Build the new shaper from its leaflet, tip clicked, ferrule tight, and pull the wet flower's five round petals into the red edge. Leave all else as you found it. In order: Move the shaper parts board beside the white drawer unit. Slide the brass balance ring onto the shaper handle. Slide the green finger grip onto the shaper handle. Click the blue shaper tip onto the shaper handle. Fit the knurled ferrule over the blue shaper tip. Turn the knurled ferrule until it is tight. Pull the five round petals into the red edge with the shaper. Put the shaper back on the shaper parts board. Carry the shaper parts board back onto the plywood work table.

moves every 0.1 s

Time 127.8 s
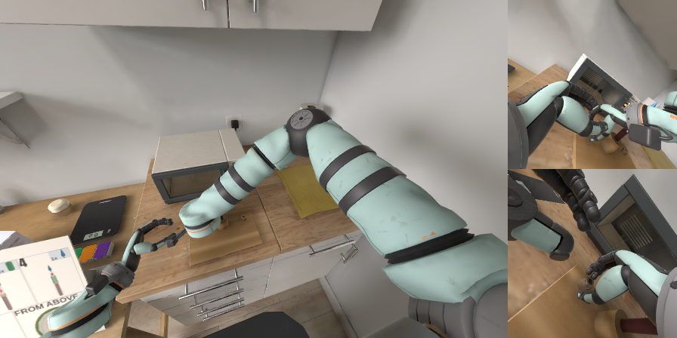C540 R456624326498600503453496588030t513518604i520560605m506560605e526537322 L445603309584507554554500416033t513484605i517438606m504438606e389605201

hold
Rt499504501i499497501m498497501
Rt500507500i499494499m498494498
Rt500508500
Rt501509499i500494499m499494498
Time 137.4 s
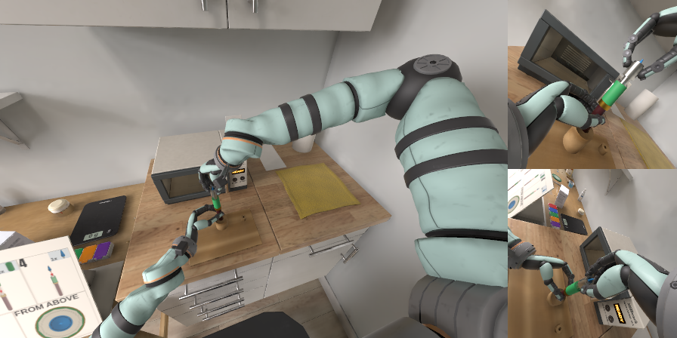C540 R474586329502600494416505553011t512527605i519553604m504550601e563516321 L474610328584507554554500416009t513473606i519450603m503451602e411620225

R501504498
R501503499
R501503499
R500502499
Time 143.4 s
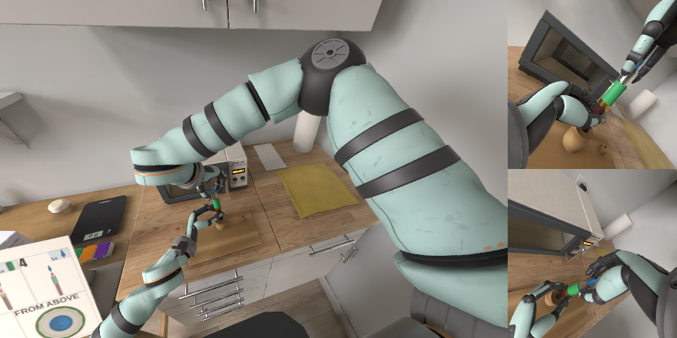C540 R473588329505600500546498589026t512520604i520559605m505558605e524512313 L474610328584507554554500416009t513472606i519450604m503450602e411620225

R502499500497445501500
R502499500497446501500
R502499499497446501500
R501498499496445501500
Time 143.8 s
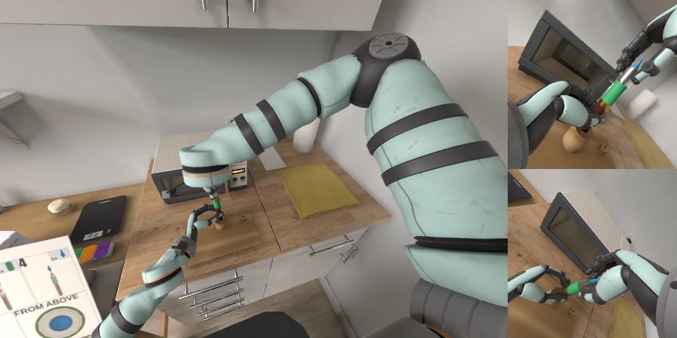C540 R473588329506600500463502593026t512520604i520559605m505558605e543510318 L474610328584507554554500416009t513472606i519450604m503450602e411620225

R501499500496447501500
R502499501497455501500
R501499501498466501500
R500499501498481501500
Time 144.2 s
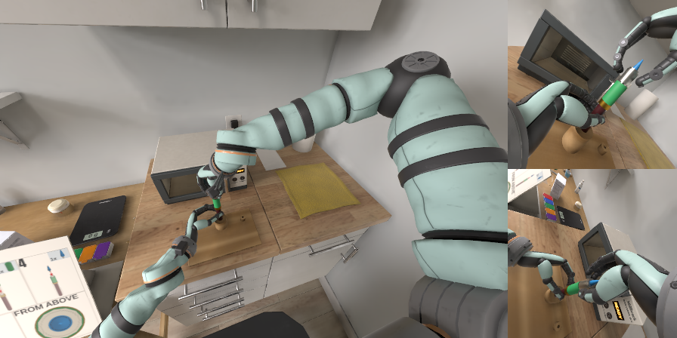C540 R473588329505600500416504555026t512520604i520559605m505558605e559516321 L474610328584507554554500416009t513472606i519450604m503450602e410620224

hold
hold
hold
Rt500502500i500498500m500498500
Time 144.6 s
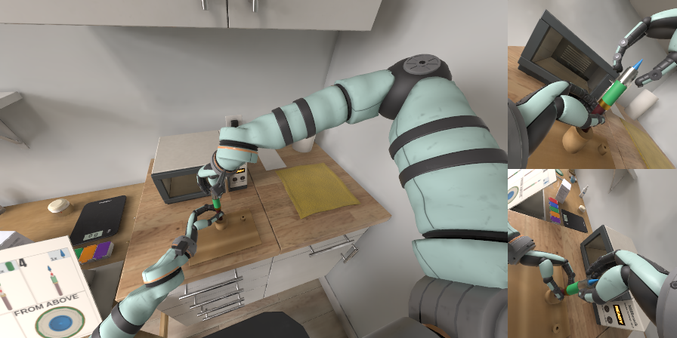C540 R473588329505600499415505553026t512520604i520559605m505558605e560516321 L474610328584507554554500416009t513472606i519450604m503450602e411620225

R501499499500502500500t500505500i500496500m500496500
hold
R501498499500502500500t500504500i500496500m500496500
R500498499500504500500t500499500i500496500m500496500
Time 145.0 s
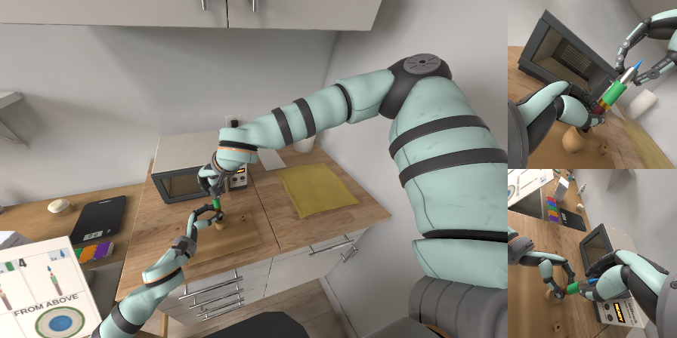C540 R473588329505600499417505555018t512524604i520555605m505554605e560516321 L474610328584507554554500416009t513472606i519450604m503450602e411620225

R500499499501508500500i500496500
R501499499501518500500t501504499i499500500m500501500
R501499499502529500500t501510498i499498499m500499499
R500499499502542499500t501513497i499497499m500497499
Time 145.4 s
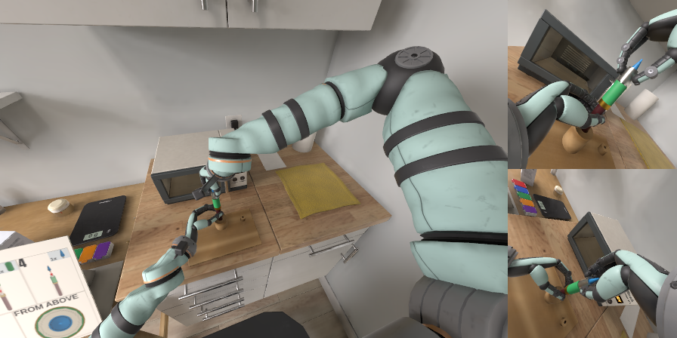C540 R473588329505600499434504575015t513525604i519552605m505553605e555514320 L474610328584507554554500416009t513472606i519450604m503450602e410620224

R499498499503551499500
R499498499504555499500
R499498499504556499500
R500498499504556499500
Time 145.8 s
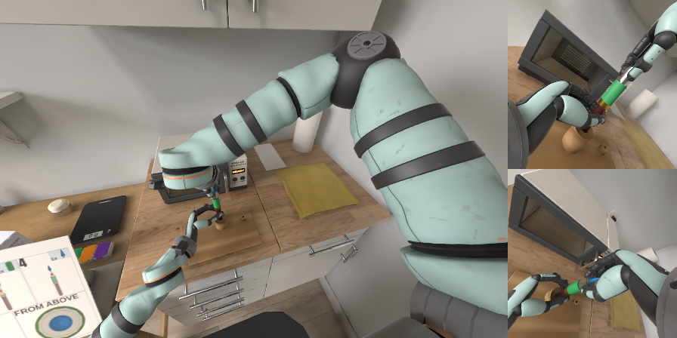C540 R473588329504600499519500598013t512527604i519552605m505552605e535510316 L474610328584507554554500416009t513472606i519449604m503450602e411620225

R501498499503556499500t502510497m500496498
R501499499503556499500
R500499499503555499500e467516492
R500498499503555499500
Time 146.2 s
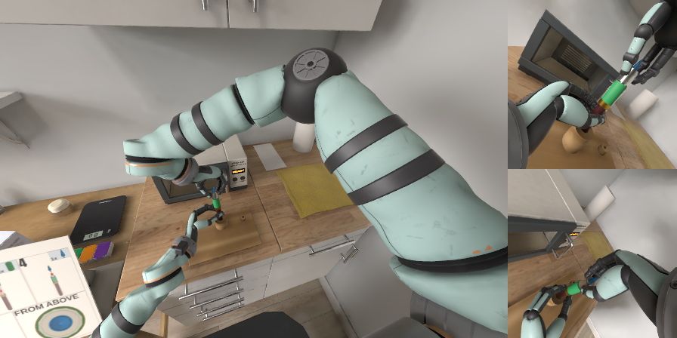C540 R473588329505600499586497551012t512527604i519552605m505552605e519514312 L474610328584507554554500416009t513472606i519450604m503450602e411620225

R501498499503556499500
R501499499503556499500
R501499499503555500500
R501498499503555500500e502525511
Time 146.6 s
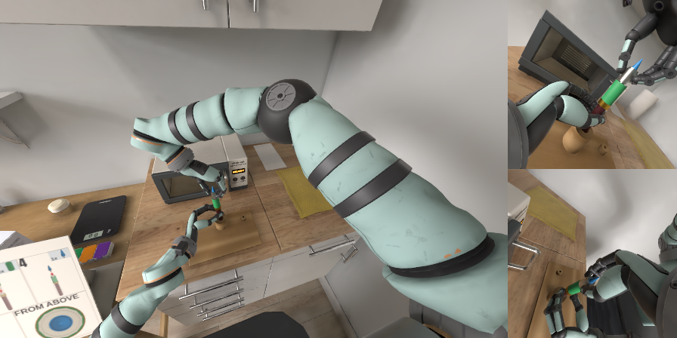C540 R473588329505600500595495469012t512527604i519552605m505552605e513523311 L474610328584507554554500416009t513472606i519450604m503450602e411620225

R502498499503555500500
R502499500503555500500
R502499500502555500500
R502499499502555500500t502508498i500495499
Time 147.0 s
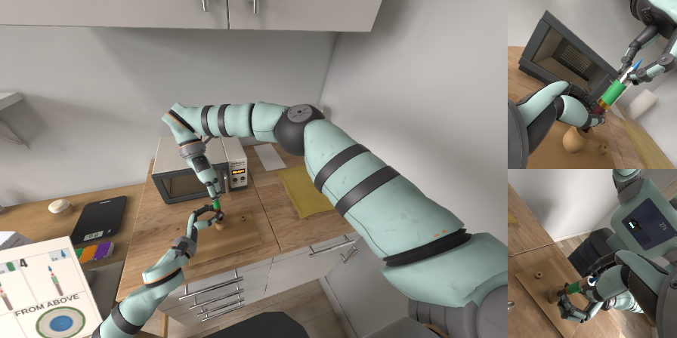C540 R473588329505600500549497413012t513527604i519553605m505552605e522534320 L474610328584507554554500416009t513472606i519450604m503450602e411620224

R502499499503554500500
R502499499503555500500
R502499499503556501500e552535513
R501498499503556501500t501510497i499495498
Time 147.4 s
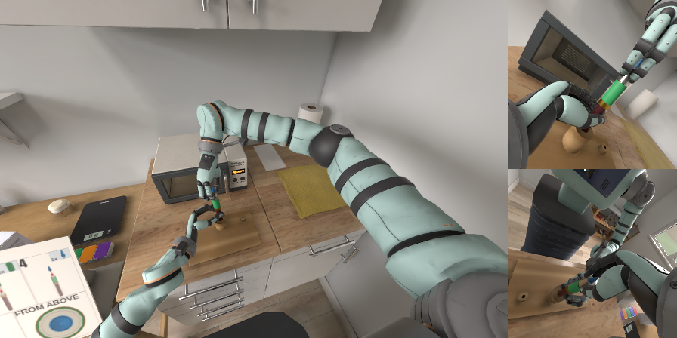C540 R473588329507600500458503409012t513527604i520552605m505552604e543548327 L474610328584507554554500416009t513472606i519450604m503450602e411620224

R501498499503554501500
R500498499503546501500
R499498498502535502500
R499498498501520502500
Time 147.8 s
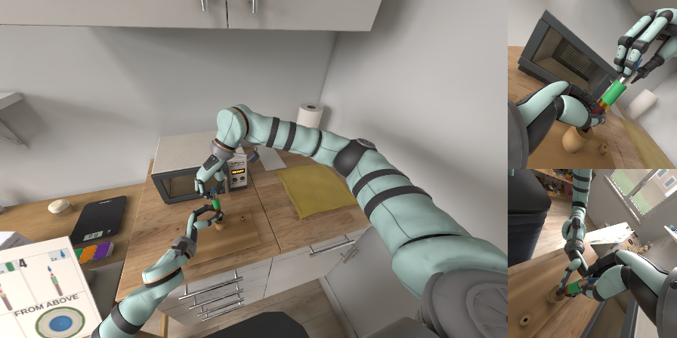C540 R473588329505600499413504451012t513527604i520552605m505552604e559556327 L474610328584507554554500416009t513472606i519450604m503450602e410620224

hold
hold
hold
R501498499500499500500t501505499i499498500m500498500
R501498499500498500500t499500500i500499500m500499500
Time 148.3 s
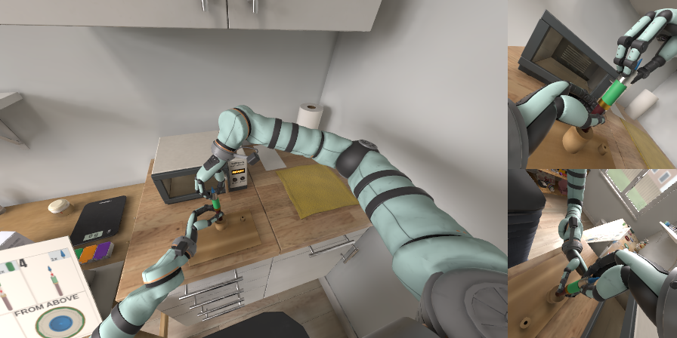C540 R473588329505600499412504453012t513527604i520552605m505552604e560556327 L474610328584507554554500416009t513472606i519450604m503450602e411620224

R500498499500496500500t500499500i500501500m500501500
R500499499500492500500t500499500i500502500m500502500
R500499499499482500500t500498500i500503500m500503500
R500498499499471500500t500498500i500503500m500503500
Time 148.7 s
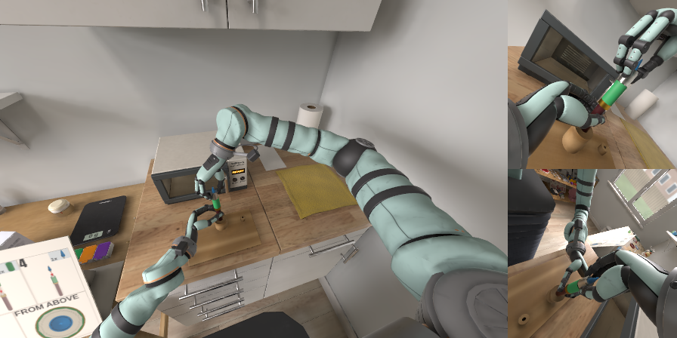C540 R473588329505600499420504440017t513524604i520554605m505554605e557555328 L474610328584507554554500416009t513472606i519450604m503450602e410620224

R500499499498458500500t500496500i500503500m500503500
R500499499498449500500
R500498498497445500500i500502500m500502500
R500498498497445500500i500502500m500502500
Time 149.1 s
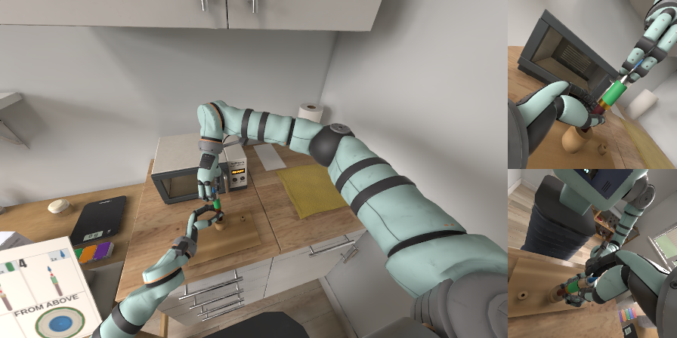C540 R473589329505600499480500402023t513521604i520557605m505557605e540545327 L474610328584507554554500416009t513472606i519450604m503450602e411620224

R500498498498445500500
R500498498498444500500
R501498499498444500500t500499500m500501500
R501498499498444500500
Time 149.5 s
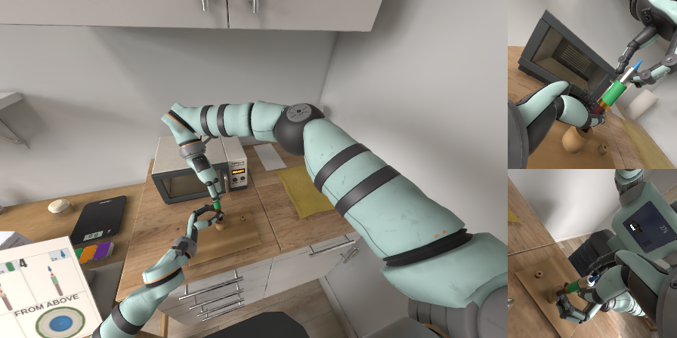C540 R473588329504600498560496420025t513520604i520558605m505558605e519532318 L474610328584507554554500416009t513472606i519450604m503450602e411620224

R502498499498444500500
R502498499499444500500
R502499500499444500500
R503499500498444500500e505481496
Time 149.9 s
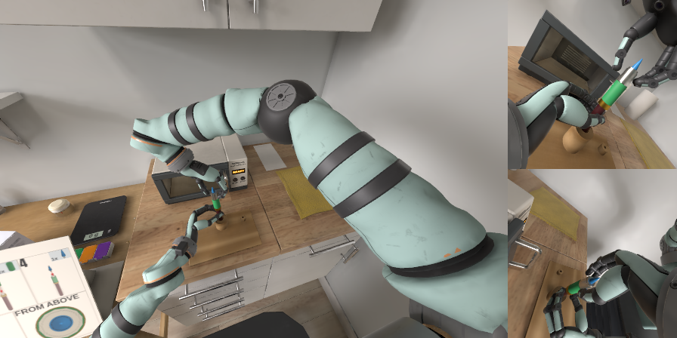C540 R473588329505600499600495492026t513520604i520558605m505559605e513522311 L474610328584507554554500416009t513472606i519450604m503450602e411620225

R502498499498445500500
R502498499498445501500
R501498499497445501500
R501498500497445500500
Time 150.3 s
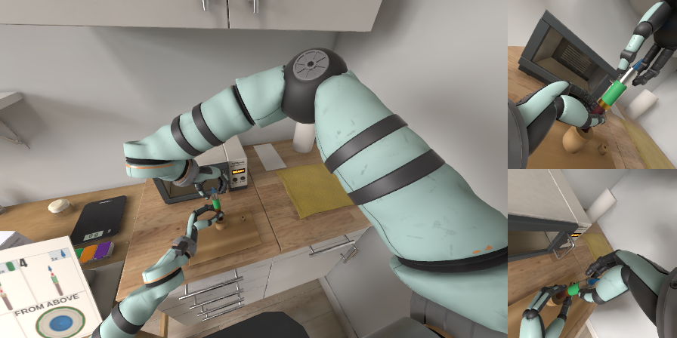C540 R473588329505600499571497570026t513520604i520558605m505559605e521513312 L474610328584507554554500416009t513472606i519450604m503450602e411620225

R502499500497445500500e536491511
R502499499497446501500
R501499499497446501500
R501498499496445501500
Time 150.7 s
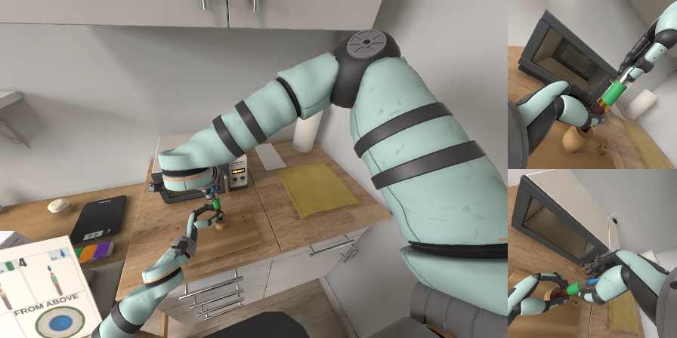C540 R473588329506600500495501600026t513520604i520558605m505559605e537510316 L474610328584507554554500416009t513472606i519450604m503450602e411620225

R502498500496445501500
R502499500497447501500
R502499500497455501500
R501499501497466502500
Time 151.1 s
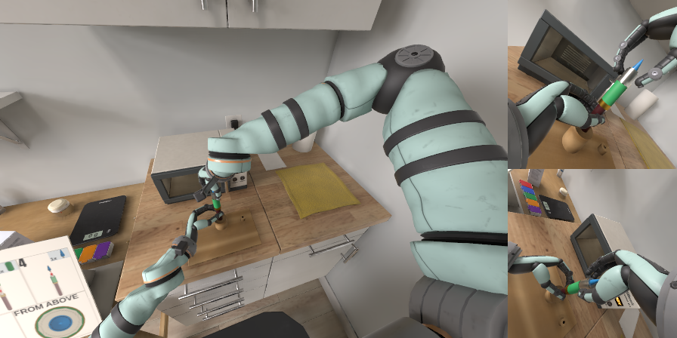C540 R473588328506600500426504567026t513520604i520558605m505559605e556514320 L474610328584507554554500416009t513472606i519450604m503450602e410620225

R500499501498481502500
hold
R500499500499500500500
hold
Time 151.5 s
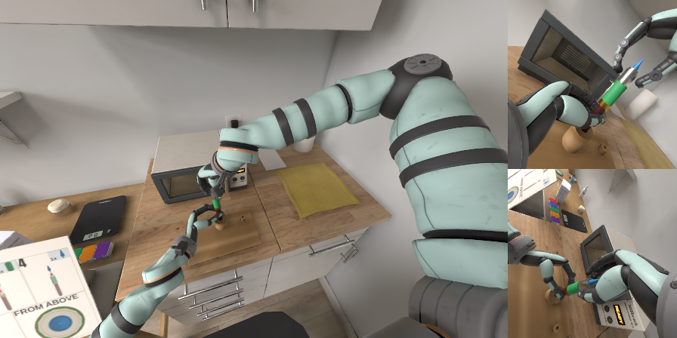C540 R473588329505600500415504553026t513520604i520558605m505559605e560516321 L474610328584507554554500416009t513472606i519450604m503450602e410620225

hold
R501499499500501500500t500503500i500498500m500498500
R501499499500502500500t500505500i500496500m500496500
R500499499500502500500t500505500i500496500
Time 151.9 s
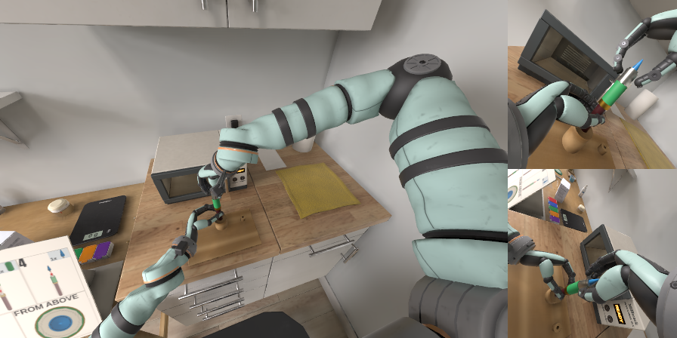C540 R473588329505600499416504554022t513522604i520557605m505557605e560516321 L474610328584507554554500416009t513472606i519450604m503450602e410620225

R500498499500502500500t500504500i500495500m500496500
R500498499500504500500t500499500i500496500m500496500
R501499499501508500500t500501499i499500500m500501500
R501499499501518500500t500506498i499500499m500500499
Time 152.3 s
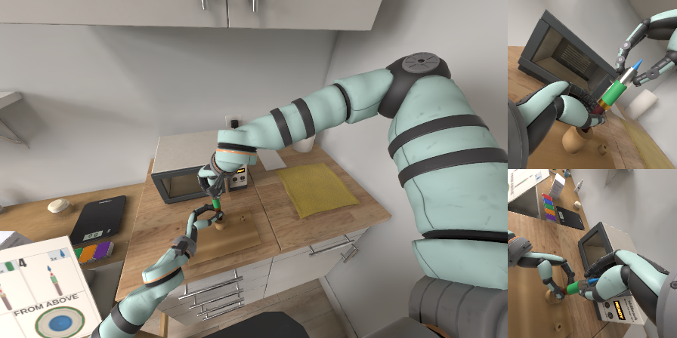C540 R473588329505600499420504560017t513523605i520552605m505553605e559516321 L474610328584507554554500416009t513472606i519450604m503450602e410620225

R500499499501529499500t501511497i499497499m500497499
R500498499502541499500t501512497i500495499m500495499
R500498499503551499500
R499498500504555499500
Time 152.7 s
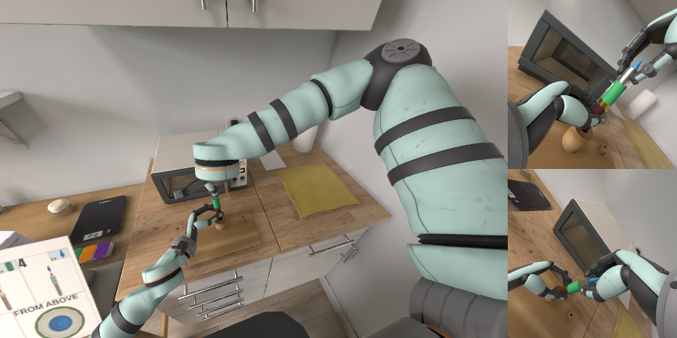C540 R473588329505600498467504594013t512527604i520552605m506552604e546511319 L474610328584507554554500416009t513472606i519450604m503450602e410620225

R499498500504556499500
R500498499504556499500
R501498499504556499500
R501499499504556499500e463513491
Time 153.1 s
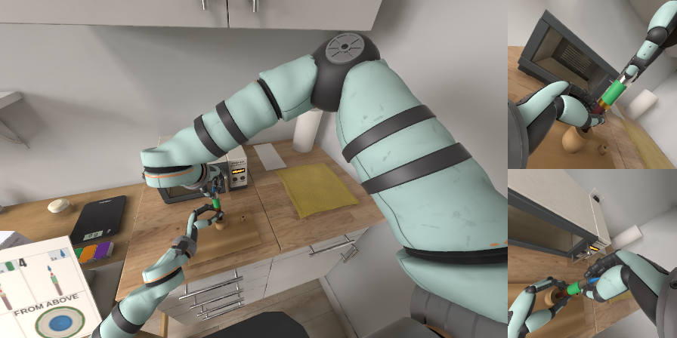C540 R473588329504600499548499587012t512527604i520551605m506552605e526511313 L474610328584507554554500416009t513472606i519450604m503450602e411620225

R500499499503556499500
R501499499503556499500
R501498499503556499500
R501498499503556499500
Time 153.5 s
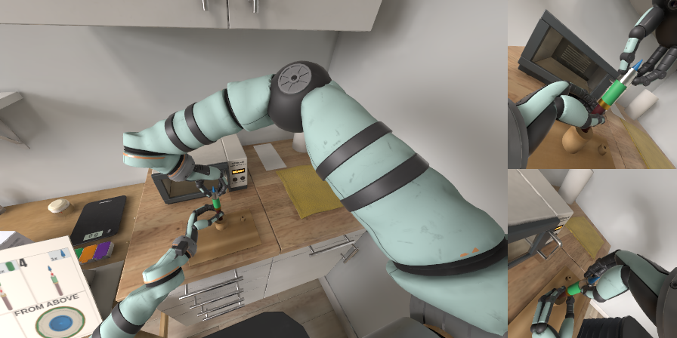C540 R473588329505600499598495521012t512527604i520552605m506552605e515519311 L474610328584507554554500416009t513472606i519450604m503450602e411620225

R501499499503555500500t504510497i499495498m499496498
R501499499503554500500
R501498499503554500500e510526515
R502499499503555500500
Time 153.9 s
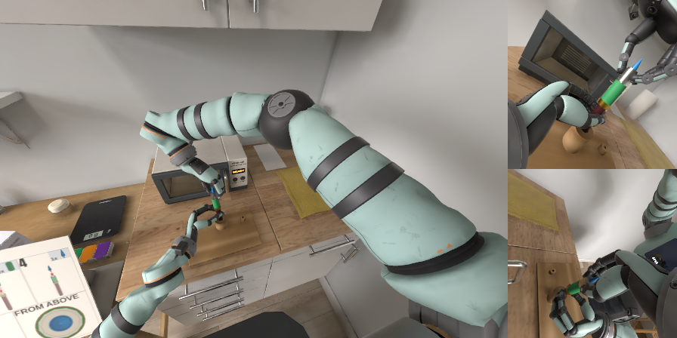C540 R473588329505600500581496441012t513527604i520552605m505552604e515528315 L474609328584507554554500416009t513472606i519450604m503450602e411620225

R502499500502555500500
R502499500502555500500
R503499499503555500500t501509498
R502498499503555500500
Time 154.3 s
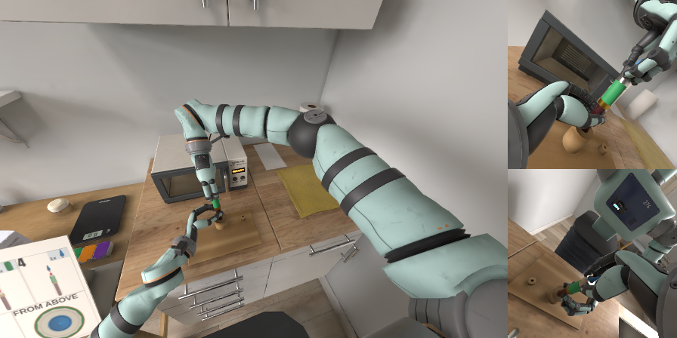C540 R473588329506600500510499400012t514527604i520552605m505552604e532540324 L474609328584507554554500416009t513472606i519450604m503450602e411620224

R501498499503556501500
R501499499503556501500e550532507
R501498499503554501500
R501498499503546502500
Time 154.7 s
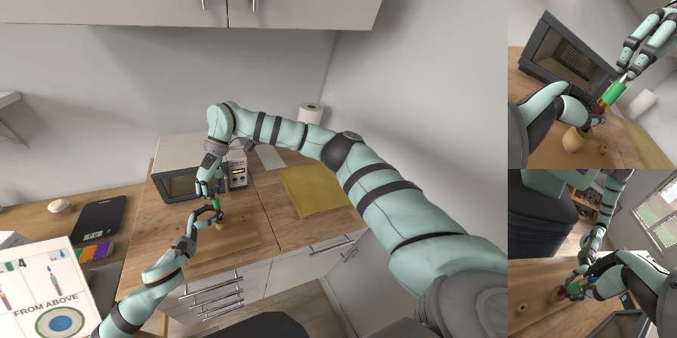C540 R473588329507600499440504420012t513527604i520552605m505552604e553553328 L474610328584507554554500416009t513472606i519450604m503450602e410620224

R500498498502535502500
R499498499501520501500
hold
R500498499
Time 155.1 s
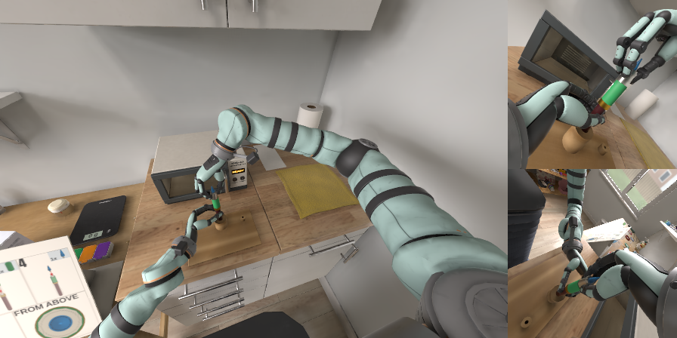C540 R473588329506600499412504453012t513527604i520552605m505551604e560556327 L474610328584507554554500416009t513472606i519450604m503450602e410620224

hold
Rt501507498i499496499m500498500
Rt500503500i500499500m500499500
R500499499500498500500t500499500i500501500m500501500
R500499499500496500500t500499500i500501500
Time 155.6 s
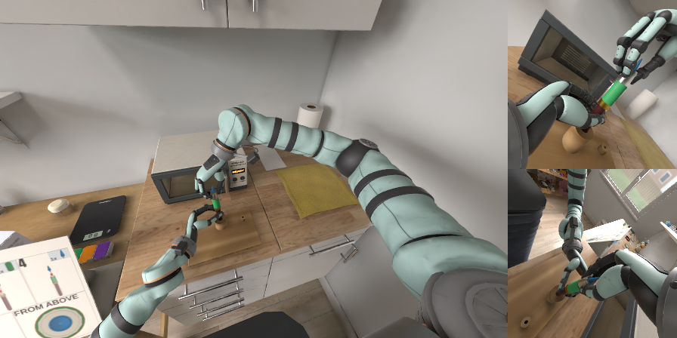C540 R473588329505600499412504452014t513526605i520553605m505552604e560556327 L474610328584507554554500416009t513472606i519450604m503450602e410620224

R500498499500493500500t500498500i500502500m500502500
R501499499499482500500t500498500i500503500m500503500
R501499499499470500500t500496500i500504500m500504500
R500499499498458500500
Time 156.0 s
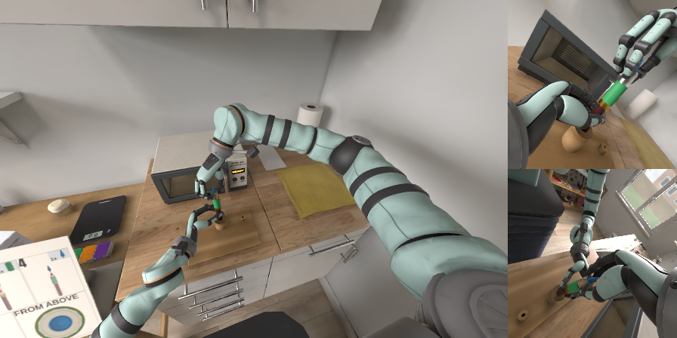C540 R473588329505600499429503430019t513523605i520556605m505555604e554553328 L474610328584507554554500416009t513472606i519450604m503450602e410620224

R500499499497449500500t500497500m500502500
R499498498497445501500i500501500m500502501
R499498498498445501500i500501500
R500498498498445500500t500499500m501502501
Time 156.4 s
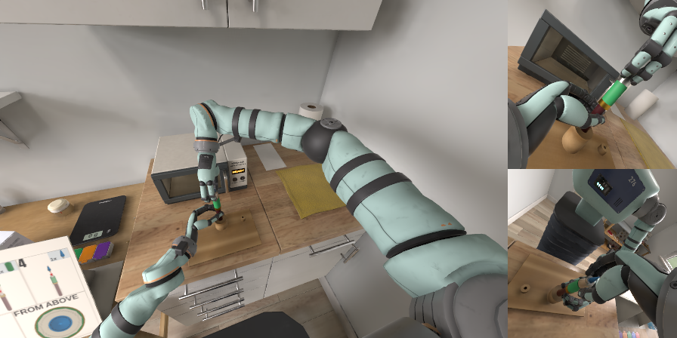C540 R473589329504600499501499400024t513521605i520558605m505557605e535542325 L474610328584507554554500416009t513472606i519450604m503450602e411620224

R501497498498444500500
R501497499498444500500
R501498499499444500500
R501498499499444500500
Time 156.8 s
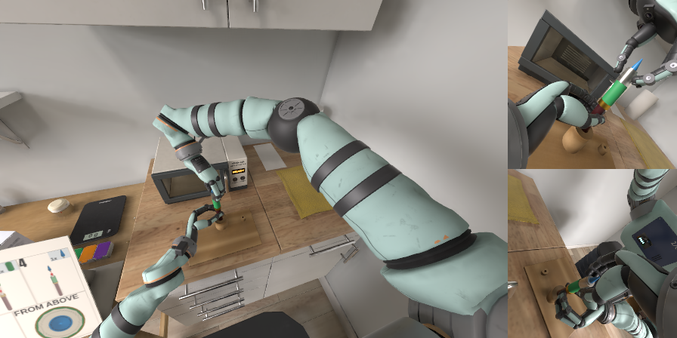C540 R473588329504600499568496427026t513520605i520558605m506559605e517529316 L474610328584507554554500416009t513472606i519450604m503450602e411620224

R502499499498444499500
R503499500498444499500
R503499500498444500500e506479495
R502498499498444501500
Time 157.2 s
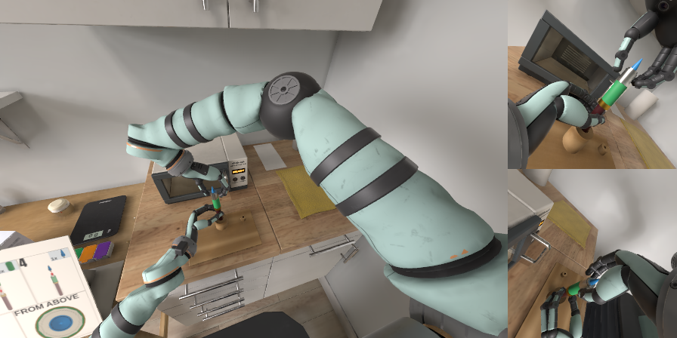C540 R473588329505600499599495513026t513520605i520558605m506559605e514520311 L474610328584507554554500416009t513472606i519450604m503450602e411620225

R501498499498445501500
R501498499497445501500e524485506
R501498499497445500500
R502499500497445501500
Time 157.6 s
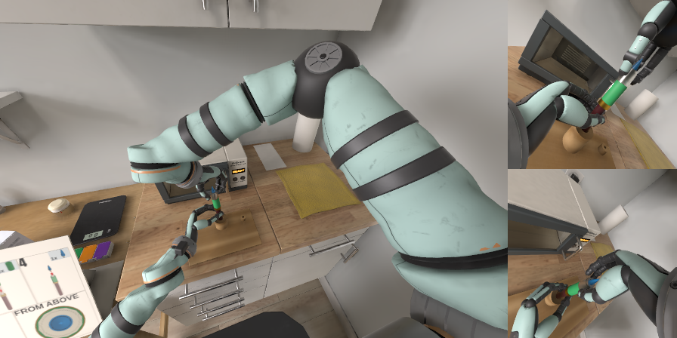C540 R473588329506600499555498584026t513520605i520558605m506559605e524512313 L474609328584507554554500416009t513472606i519450604m503450602e411620225

R502499500497446501500
R502499499497446501500e546500514
R501499499497445501500
R501498500496445501500
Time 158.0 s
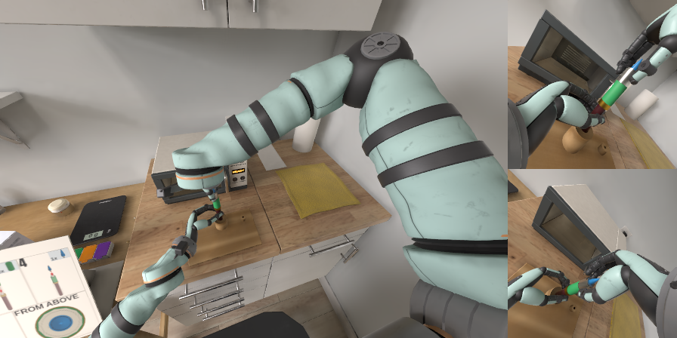C540 R473588329506600500474502596026t513520605i520558605m506559605e543511318 L474610328584507554554500416009t513472606i519450604m503450602e411620225

R502499500496447501500
R502499500497455502500
R501499501498466502500
R500499501498481501500
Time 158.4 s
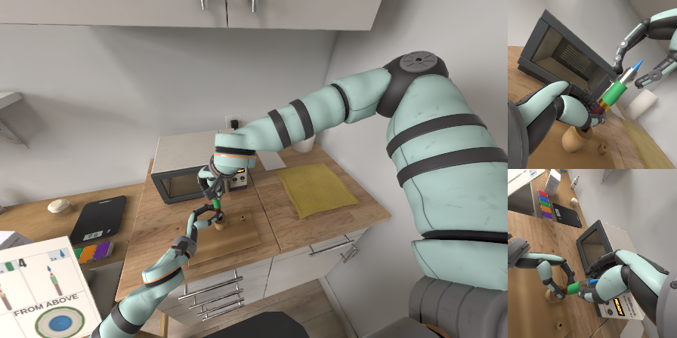C540 R473588329505600500418504557026t513520605i520558605m506559605e559516321 L474610328584507554554500416009t513472606i519450604m503450602e410620224

hold
hold
hold
R501498500500501500500t500504500i500498500m500497500
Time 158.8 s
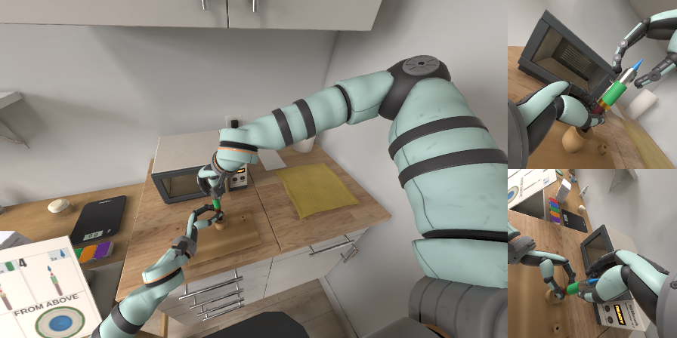C540 R473588329505600499415505553026t513520605i520558605m506559605e560517321 L474610328584507554554500416009t513472606i519450604m503450602e411620225

Rt500506500i500496500m500495500
R501499499500502500500i500496500m500495500
R500499499500503500500t500505500i500496500m500495500
R500499499500504500500t500499500i500496500m500496500
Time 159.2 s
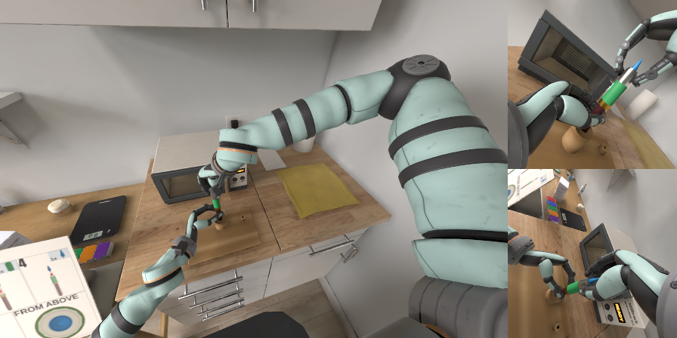C540 R473588329505600499417505555017t513525605i520554605m506553605e560516321 L474610328584507554554500416009t513472606i519450604m503450602e410620225

R500499499501507500500t500502499i499500500m500499499
R501499499501516500500t500507498i499499500m500499499
R501499499501527500500t501513497i499497499m499496498
R500499499502539499500t502516495i499494498m499494498
